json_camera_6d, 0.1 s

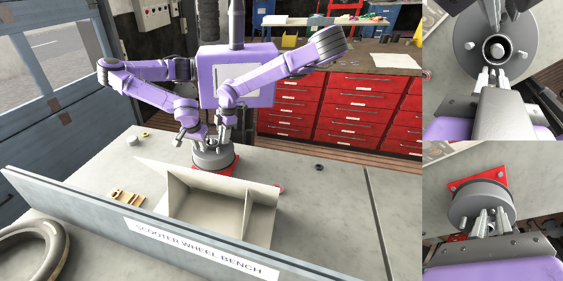R -42 26 893, 20 61 77, -89 -22 40, 22. L 53 -6 928, -7 83 55, -40 -52 75, 22. Base. Camera 672, -7 -81 -59
{"right": {"position": [-0.042, 0.026, 0.893], "rotation": [-0.410, 0.765, -0.496, -0.890, -0.217, 0.401], "gripper": 0.022}, "left": {"position": [0.053, -0.006, 0.928], "rotation": [-0.913, 0.169, -0.372, -0.403, -0.525, 0.750], "gripper": 0.022}, "base": [0.000, 0.000, 0.000]}

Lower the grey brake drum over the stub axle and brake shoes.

{"right": {"position": [-0.045, -0.009, 0.868], "rotation": [-0.414, 0.749, -0.517, -0.890, -0.214, 0.403], "gripper": 0.022}, "left": {"position": [0.052, -0.040, 0.903], "rotation": [-0.913, 0.176, -0.367, -0.403, -0.522, 0.752], "gripper": 0.022}, "base": [0.000, 0.000, 0.000]}
